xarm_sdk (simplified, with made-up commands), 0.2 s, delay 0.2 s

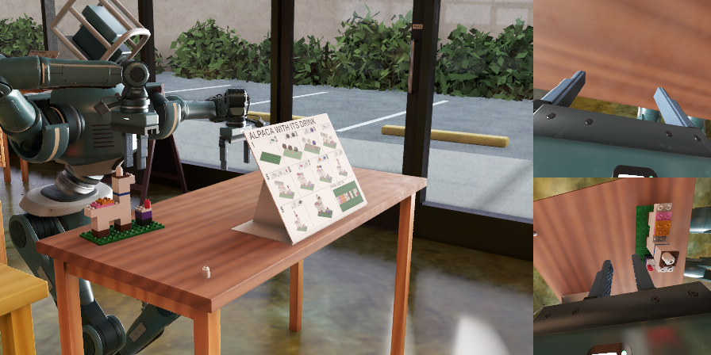R 378 -178 200, -1 -3 -100, -100 -3 1, 31. L 269 351 92, -1 0 -100, 0 -100 0, 110. Base. Camera 1400 -1108 503, -55 80 -24, 82 57 1
right.set_servo_cartesian([378.4, -178.3, 200.2, 179.2, -1.8, -88.1])
right.set_gripper_position(242)
left.set_servo_cartesian([269.4, 351.5, 91.6, -179.8, 0.5, 0.0])
left.set_gripper_position(850)
base.move(0.0, 0.0, 0.0)

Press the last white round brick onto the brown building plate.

right.set_servo_cartesian([470.5, -202.2, 174.8, 179.8, -4.9, -72.3])
left.set_servo_cartesian([269.2, 351.4, 91.3, -179.8, 0.5, 0.0])
base.move(-0.1, 0.0, 0.0)
